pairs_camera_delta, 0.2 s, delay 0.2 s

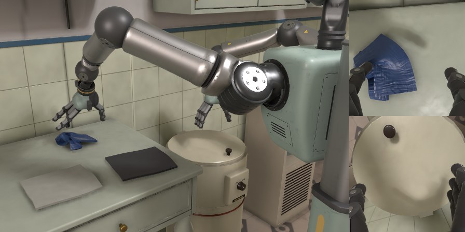R 174 21 1520, 0 94 34, -93 13 -34, 126, tips 0 -75 145, 23 74 147, 0 74 147, -23 74 147. L -338 18 1305, -20 72 66, 88 -16 45, 115, tips 0 70 145, 23 -103 129, 0 -62 148, -23 -101 131. Camera 1393, 0 -94 -34

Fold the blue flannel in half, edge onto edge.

R: position x=-1 y=+0 z=+0 rotation rx=+0.0 ry=+0.0 rz=-0.1 | L: position x=-53 y=-11 z=-38 rotation rx=-3.7 ry=-1.9 rz=-3.2 grip=+6 thumb thumb_x=+0 thumb_y=+0 thumb_z=+0 index index_x=+0 index_y=+0 index_z=-1 middle middle_x=+0 middle_y=-6 middle_z=-2 ring ring_x=+0 ring_y=-3 ring_z=-3
